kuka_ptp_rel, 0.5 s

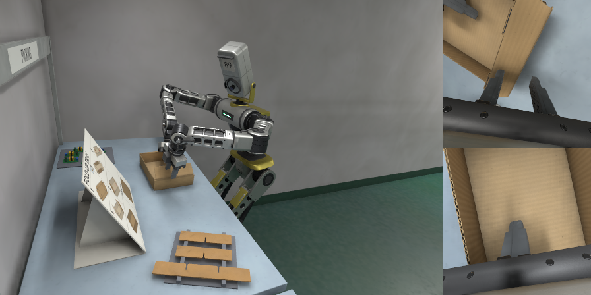R joints 104 18 -115 101 91 -41 -6, 448 44 18, 19 42 -89, 98 -7 18, 0. L joints 96 49 -94 80 114 -81 -144, 513 225 92, -1 -39 -92, -12 91 -39, 43. Torso joints 297. Base. Camera 901 1179 615, -51 -78 -36, -85 52 9

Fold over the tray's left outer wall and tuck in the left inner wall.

R: PTP_REL {A1 -0.15, A2 -0.06, A3 0.03, A4 -0.27, A5 0.19, A6 -0.02, A7 -0.29}
R: GRIP(0.1)
L: PTP_REL {A1 -1.59, A2 -6.89, A3 -1.71, A4 -2.17, A5 -6.63, A6 0.07, A7 -4.43}
L: GRIP(34.4)
